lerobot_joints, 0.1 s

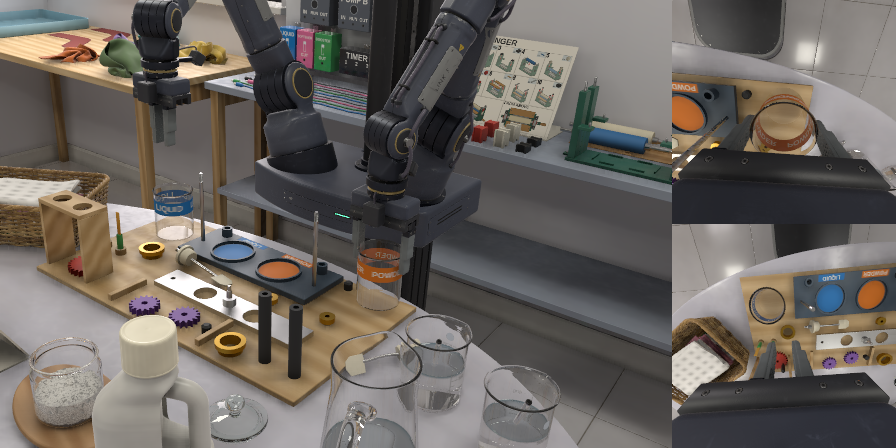R joints -1 15 11 104 -24 66 22, 420 -203 971, 0 0 -100, 0 100 0, 22. L joints 5 18 -3 126 -33 37 19, 347 262 837, 0 0 -100, 0 100 0, 84. Torso joints 461. Base. Camera 1292 821 1385, -75 -52 -41, -59 81 5
{"right_j1.pos": -0.7, "right_j2.pos": 15.5, "right_j3.pos": 10.5, "right_j4.pos": 104.1, "right_j5.pos": -24.5, "right_j6.pos": 66.3, "right_j7.pos": 22.0, "right_grip.pos": 20, "left_j1.pos": 4.9, "left_j2.pos": 18.5, "left_j3.pos": -3.3, "left_j4.pos": 126.3, "left_j5.pos": -32.9, "left_j6.pos": 36.7, "left_j7.pos": 18.7, "left_grip.pos": 76, "t1.pos": 461.3, "forward.pos": 0.0, "left.pos": 0.0, "turn_left.pos": 0.0}

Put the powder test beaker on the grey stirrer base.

{"right_j1.pos": -0.7, "right_j2.pos": 15.5, "right_j3.pos": 10.5, "right_j4.pos": 104.2, "right_j5.pos": -24.5, "right_j6.pos": 66.2, "right_j7.pos": 22.0, "right_grip.pos": 20, "left_j1.pos": 1.2, "left_j2.pos": 10.4, "left_j3.pos": -0.8, "left_j4.pos": 129.3, "left_j5.pos": -30.0, "left_j6.pos": 43.4, "left_j7.pos": 20.3, "left_grip.pos": 67, "t1.pos": 461.4, "forward.pos": -0.2, "left.pos": -0.1, "turn_left.pos": 0.0}
